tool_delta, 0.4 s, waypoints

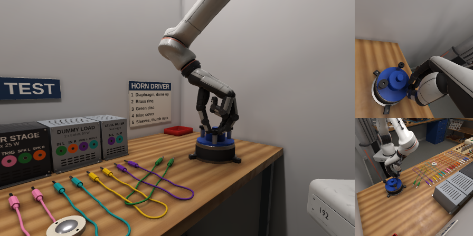R 123 124 633, -1 100 -1, 100 1 -10, 16, tips 22 47 177, 34 84 177, 8 85 177, -14 60 80, -31 59 73. Base. Camera 1038, 0 14 99, 100 0 0

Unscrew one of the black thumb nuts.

R499501499498500394485t501516495i499494499m501495498r500501499l501500500 B500500500
